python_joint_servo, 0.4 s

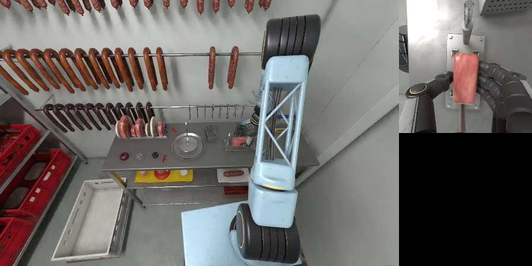R joints 14 40 -15 116 41 38 -54, 592 -184 47, 3 26 -97, 99 -12 0, 47, tips 0 -36 175, 30 34 178, 0 34 178, -30 34 178. Torso joints 589. Camera 16 191 857, 64 -11 -76, -16 -99 0
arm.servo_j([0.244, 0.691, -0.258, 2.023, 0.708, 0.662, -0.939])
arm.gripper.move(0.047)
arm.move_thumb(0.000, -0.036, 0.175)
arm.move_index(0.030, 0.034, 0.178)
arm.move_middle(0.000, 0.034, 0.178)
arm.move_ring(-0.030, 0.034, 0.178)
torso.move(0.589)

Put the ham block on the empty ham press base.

arm.servo_j([0.245, 0.693, -0.257, 2.024, 0.709, 0.660, -0.941])
arm.gripper.move(0.053)
arm.move_thumb(0.000, -0.041, 0.176)
arm.move_index(0.030, 0.038, 0.178)
arm.move_middle(0.000, 0.038, 0.178)
arm.move_ring(-0.030, 0.038, 0.178)
